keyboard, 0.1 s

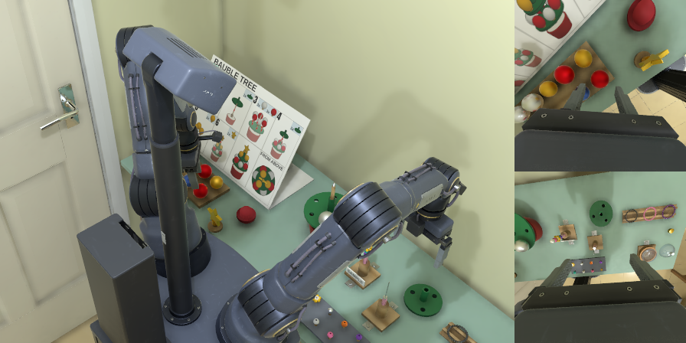R 387 1217 999, 0 100 0, 64 0 -77, 110. L -155 1403 1401, 14 99 0, -5 0 -100, 55. Base. Camera 1497, 1 70 71, 100 -2 0

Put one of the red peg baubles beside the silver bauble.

L> d2 f14
